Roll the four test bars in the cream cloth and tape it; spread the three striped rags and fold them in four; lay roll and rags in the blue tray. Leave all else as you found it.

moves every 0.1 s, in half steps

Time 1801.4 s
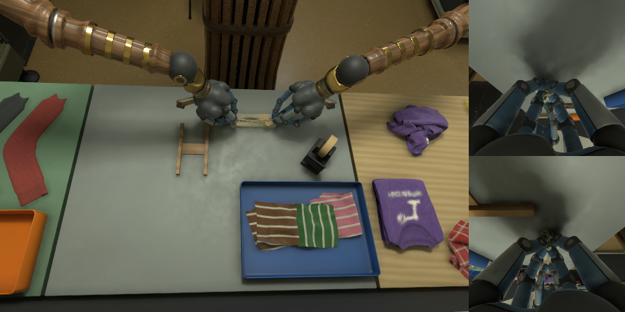C568 R511695364548587500562466571003t500490680i515502681m499513680r487503680e382591375 L555693365446584494566538436004t500512679i513499680m500489681r487499680e683608415

hold
hold
hold
hold
hold
hold
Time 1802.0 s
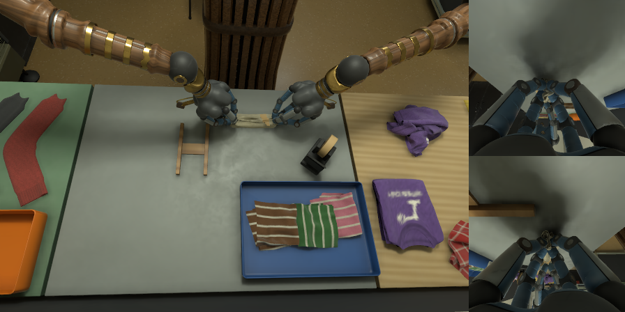C568 R511695364548587500562466571003t500490680i515502681m500513680r487503680e382591375 L555693365446584494566538436004t500512679i513499680m500489681r487499680e683608415

Rm500462472
hold
hold
hold
hold
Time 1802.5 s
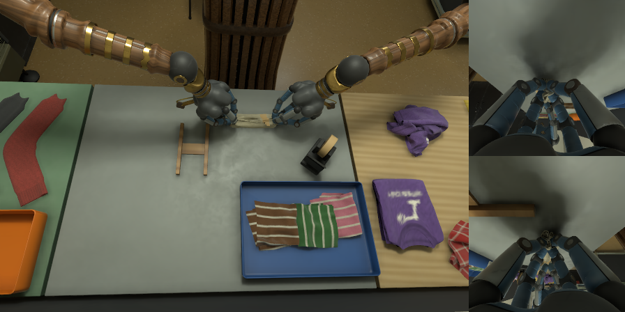C568 R511695364548588500562466571003t500490680i515502681m500513680r487503680e382591375 L555693365446584494566538436004t500512679i513499680m500489681r487499680e683608415

hold
hold
hold
hold
hold
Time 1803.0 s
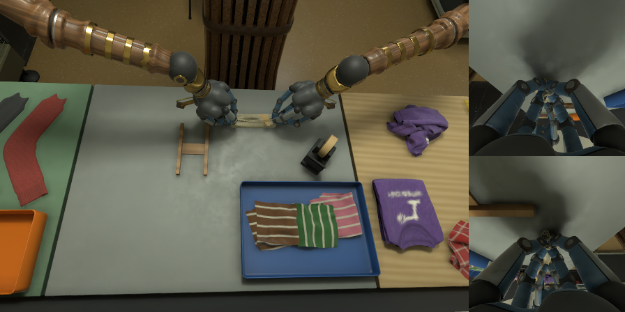C568 R511695364548587500562466571003t500490680i515502681m500513680r488502680e382591375 L555693365446584494566538436004t500512679i513499680m500489681r487499680e683608415

hold
hold
hold
hold
hold
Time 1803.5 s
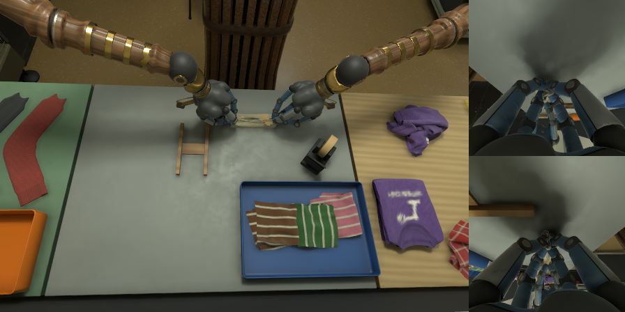C568 R511695364548588500562466571003t500490680i515502681m500513680r488503680e382591375 L555693365446584494566538436004t500512679i513499680m500489681r487499680e683608415

hold
hold
hold
hold
hold
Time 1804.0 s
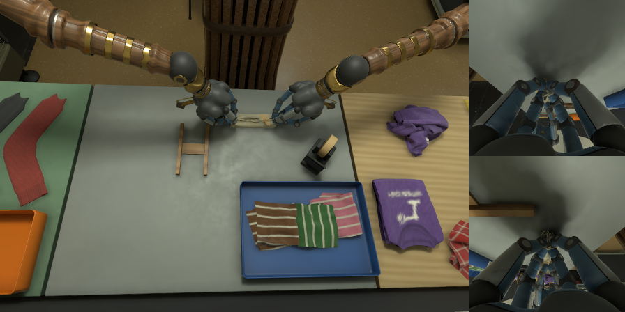C568 R511695364548588500562466571003t500490680i515502681m500513680r488503680e382591375 L555693365446584494566538436004t500512679i513499680m500489681r487499680e683608415

hold
hold
hold
hold
hold
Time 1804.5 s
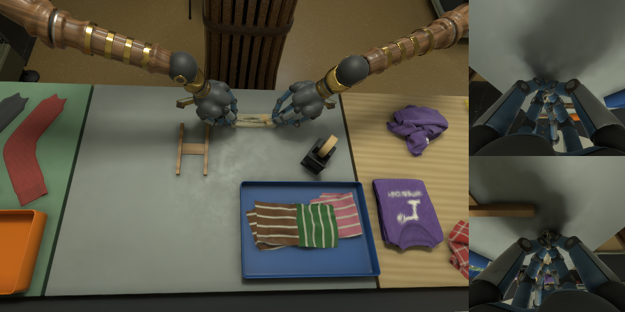C568 R511695364548587500562466571003t500490680i515502681m500513681r488503680e382591375 L555693365446584494566538436004t500512679i513499680m500489681r487499680e683608415

hold
hold
hold
hold
hold
hold
